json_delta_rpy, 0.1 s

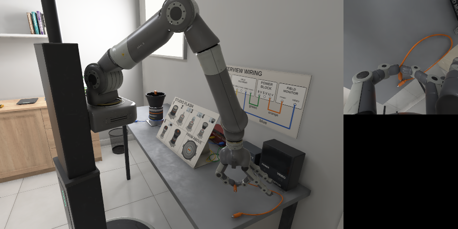R 376 -454 57, 10 -10 -99, 49 -86 13, 0, tips 0 -14 158, 30 127 155, 0 8 161, -30 119 162. Base. Camera -235 -783 579, 61 72 -33, 77 -64 1

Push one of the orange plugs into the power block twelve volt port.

{"arm": {"position": {"x": 8.0, "y": 3.4, "z": 0.0}, "rotation": {"roll": -0.8, "pitch": -0.6, "yaw": 7.3}}}
